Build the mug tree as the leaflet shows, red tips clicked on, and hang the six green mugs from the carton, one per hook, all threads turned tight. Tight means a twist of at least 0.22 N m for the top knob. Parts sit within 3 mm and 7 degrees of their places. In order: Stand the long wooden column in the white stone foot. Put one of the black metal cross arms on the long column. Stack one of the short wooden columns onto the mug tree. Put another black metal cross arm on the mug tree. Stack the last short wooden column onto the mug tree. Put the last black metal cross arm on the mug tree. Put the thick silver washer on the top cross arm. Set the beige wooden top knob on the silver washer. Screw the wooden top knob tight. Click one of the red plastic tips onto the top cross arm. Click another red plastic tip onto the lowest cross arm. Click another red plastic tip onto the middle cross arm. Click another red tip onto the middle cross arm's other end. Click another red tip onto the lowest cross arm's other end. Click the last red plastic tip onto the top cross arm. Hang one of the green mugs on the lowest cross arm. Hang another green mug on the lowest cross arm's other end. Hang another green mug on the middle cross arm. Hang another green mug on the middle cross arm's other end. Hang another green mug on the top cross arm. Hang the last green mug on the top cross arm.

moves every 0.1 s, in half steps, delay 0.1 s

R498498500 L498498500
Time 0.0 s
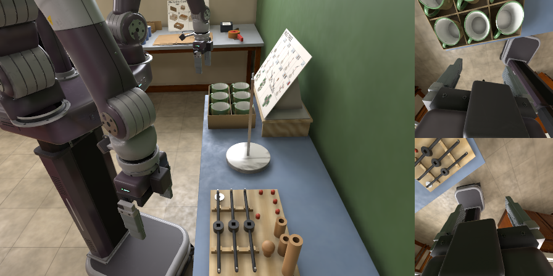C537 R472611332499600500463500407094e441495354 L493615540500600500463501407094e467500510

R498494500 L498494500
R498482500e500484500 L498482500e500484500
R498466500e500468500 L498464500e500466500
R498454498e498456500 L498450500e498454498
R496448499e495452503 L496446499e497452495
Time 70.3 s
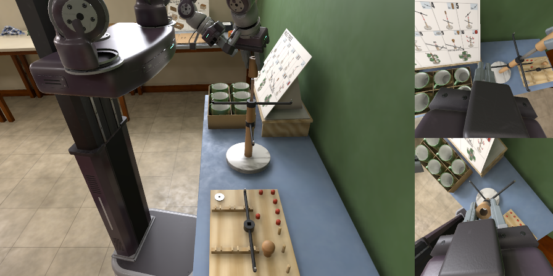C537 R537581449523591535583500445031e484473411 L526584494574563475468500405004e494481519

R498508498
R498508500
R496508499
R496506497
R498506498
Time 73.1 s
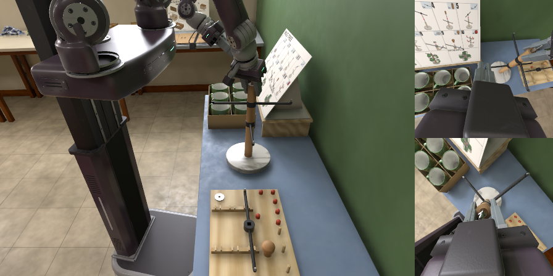C537 R537603448524590536584500445037e489492413 L526584494574563475468500405004e493481519

hold
R493490494
R488472487
R484456480500502502500
R479452471501506506500
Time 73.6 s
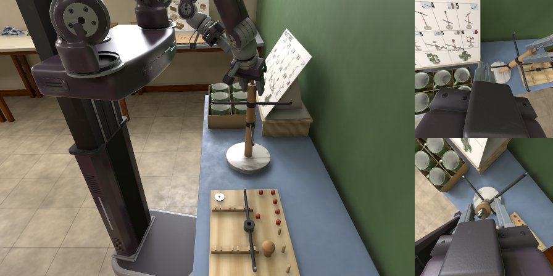C537 R536601447524590536583500445048e488490412 L526584494574563475468500405004e493481519

R476464460503516513500
R475488446506530522500
R478512432508542532500
R480534420506552538500
R484546413504560538478
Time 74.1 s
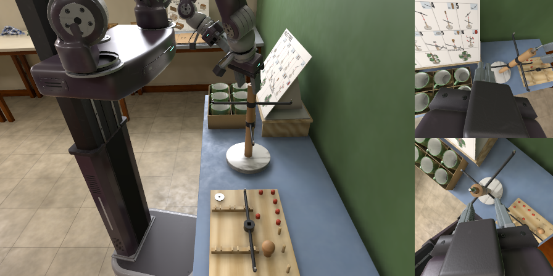C537 R531595436517592536570514430048e488481406 L526584494574563475468500405004e493481519

R488554410502564537500
R491558408501564535500
R493562407499564533500
R493564407497568532500
R493564407498568530500
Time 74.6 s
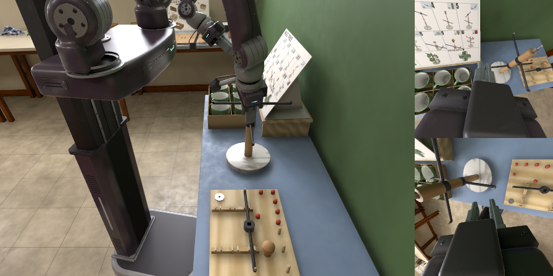C537 R529609413505595532513531406026e500489393 L526584494574563475468500405004e493481519

R493566407498568528500
R495566407497568524500
R495566407497570524500
R495566409497570522500
R493568409495570522500
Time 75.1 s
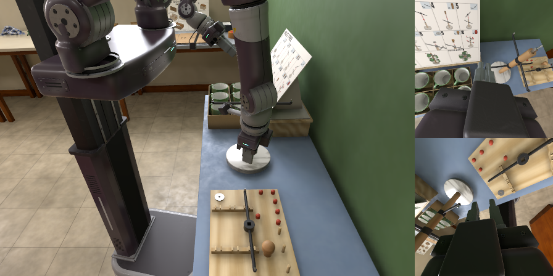C537 R527627389500596529448525418026e508504376 L526584494574563475468500405004e493481519

R493566409494570519500
R494566413494570517500
R495566417494572517500
R496566423495568515500
R495564436495562513500
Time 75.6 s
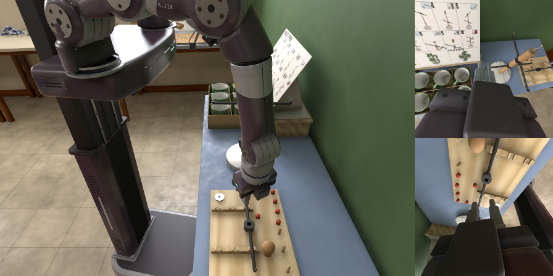C537 R526645366499596526406508466026e508522359 L526584494574563475468500405004e493481519

R496560452496550511500
R498550473497528505500
R500534492498510500500
R500516500
hold
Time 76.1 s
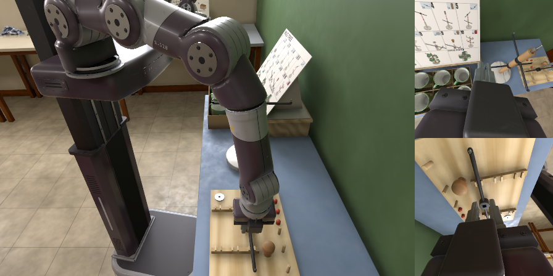C537 R525659356500597524400500501026e505537353 L526584494574563476468500405004e493481519

hold
hold
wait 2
R500498502
hold
hold
